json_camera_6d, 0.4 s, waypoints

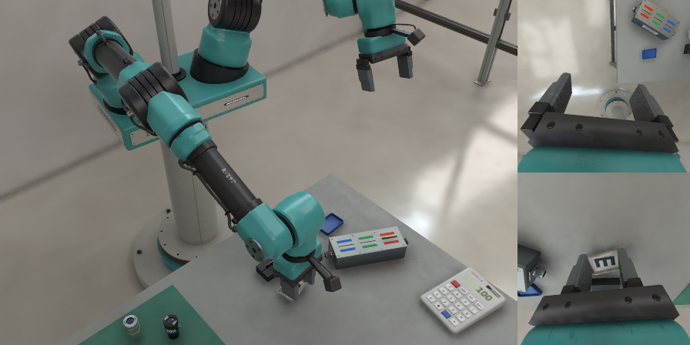R 82 232 1114, 6 77 63, -67 50 -55, 43. L 292 -213 1218, 23 91 36, -89 34 -30, 94. Camera 1704, -2 -75 -66
{"right": {"position": [0.082, 0.232, 1.114], "rotation": [0.738, 0.393, -0.548, -0.672, 0.495, -0.550], "gripper": 0.043}, "left": {"position": [0.292, -0.213, 1.218], "rotation": [0.390, 0.253, -0.885, -0.893, 0.339, -0.297], "gripper": 0.094}}

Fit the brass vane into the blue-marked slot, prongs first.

{"right": {"position": [0.084, 0.202, 1.092], "rotation": [0.597, 0.364, -0.715, -0.795, 0.388, -0.466], "gripper": 0.043}, "left": {"position": [0.292, -0.213, 1.218], "rotation": [0.390, 0.253, -0.885, -0.893, 0.339, -0.297], "gripper": 0.094}}
